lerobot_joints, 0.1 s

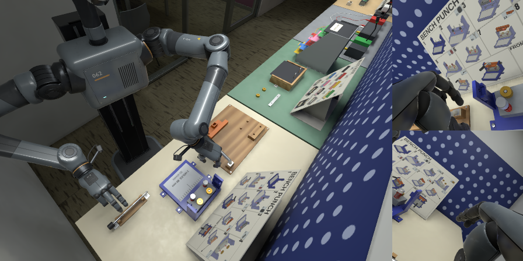R joints -18 88 -23 136 -27 -36 103, 479 -244 140, 49 8 -87, 86 13 50, 96, tips 17 -13 122, 29 106 123, 6 107 125, -13 40 67. L joints 92 50 -91 92 -118 87 -83, 587 123 148, -5 13 -99, -82 -57 -3, 17, tips 17 -23 124, 26 -70 125, 6 -44 75, -13 -41 66. Torso joints 672. Base. Camera 822 -183 874, -44 40 -80, 64 77 4
{"right_j1.pos": -18.0, "right_j2.pos": 88.0, "right_j3.pos": -23.1, "right_j4.pos": 136.0, "right_j5.pos": -27.4, "right_j6.pos": -35.9, "right_j7.pos": 102.6, "right_grip.pos": 100, "right_thumb_x.pos": 16.8, "right_thumb_y.pos": -13.0, "right_thumb_z.pos": 121.8, "right_index_x.pos": 29.1, "right_index_y.pos": 106.0, "right_index_z.pos": 123.5, "right_middle_x.pos": 5.6, "right_middle_y.pos": 107.0, "right_middle_z.pos": 124.6, "right_ring_x.pos": -13.1, "right_ring_y.pos": 40.0, "right_ring_z.pos": 66.9, "left_j1.pos": 92.3, "left_j2.pos": 49.5, "left_j3.pos": -90.8, "left_j4.pos": 92.2, "left_j5.pos": -117.6, "left_j6.pos": 86.9, "left_j7.pos": -83.0, "left_grip.pos": 18, "left_thumb_x.pos": 16.6, "left_thumb_y.pos": -23.1, "left_thumb_z.pos": 123.7, "left_index_x.pos": 25.6, "left_index_y.pos": -69.9, "left_index_z.pos": 125.0, "left_middle_x.pos": 5.6, "left_middle_y.pos": -43.6, "left_middle_z.pos": 74.6, "left_ring_x.pos": -13.1, "left_ring_y.pos": -40.6, "left_ring_z.pos": 66.4, "t1.pos": 672.3, "forward.pos": 0.0, "left.pos": 0.0, "turn_left.pos": 0.0}

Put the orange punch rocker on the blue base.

{"right_j1.pos": -18.1, "right_j2.pos": 88.1, "right_j3.pos": -23.0, "right_j4.pos": 136.1, "right_j5.pos": -27.5, "right_j6.pos": -35.9, "right_j7.pos": 102.6, "right_grip.pos": 100, "right_thumb_x.pos": 16.8, "right_thumb_y.pos": -12.7, "right_thumb_z.pos": 121.9, "right_index_x.pos": 29.1, "right_index_y.pos": 105.9, "right_index_z.pos": 123.5, "right_middle_x.pos": 5.6, "right_middle_y.pos": 107.0, "right_middle_z.pos": 124.6, "right_ring_x.pos": -13.0, "right_ring_y.pos": 40.1, "right_ring_z.pos": 67.2, "left_j1.pos": 91.9, "left_j2.pos": 62.5, "left_j3.pos": -91.3, "left_j4.pos": 105.7, "left_j5.pos": -118.4, "left_j6.pos": 82.6, "left_j7.pos": -85.2, "left_grip.pos": 18, "left_thumb_x.pos": 16.6, "left_thumb_y.pos": -23.2, "left_thumb_z.pos": 123.7, "left_index_x.pos": 25.0, "left_index_y.pos": -70.0, "left_index_z.pos": 125.0, "left_middle_x.pos": 5.6, "left_middle_y.pos": -44.0, "left_middle_z.pos": 73.9, "left_ring_x.pos": -13.2, "left_ring_y.pos": -40.5, "left_ring_z.pos": 66.5, "t1.pos": 672.3, "forward.pos": 0.0, "left.pos": 0.0, "turn_left.pos": 0.0}
